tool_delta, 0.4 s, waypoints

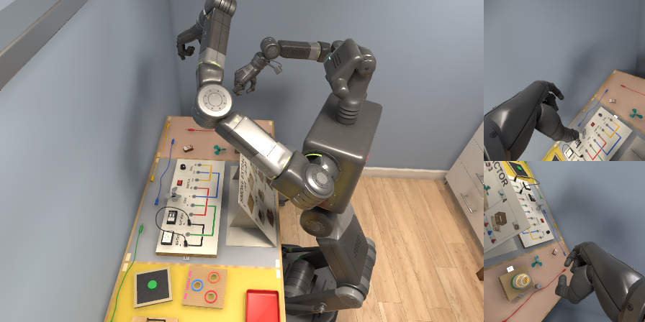R 36 810 1223, -7 99 15, -88 1 -48, 9, tips 18 29 107, 18 64 108, 7 43 74, -10 41 66, -21 39 60. L -139 546 1015, 0 100 0, 93 0 -37, 50, tips 15 0 125, 15 -86 121, 6 -44 74, -10 -40 66, -22 -39 60. Base. Camera 1118, 2 70 71, 100 -4 0

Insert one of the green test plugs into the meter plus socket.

R500501500500500500499t500500500i500500500m500500500r500500500l500500500 L433479579500505481476t501483482i502517487m500500500r500500500l501500500 B500500500
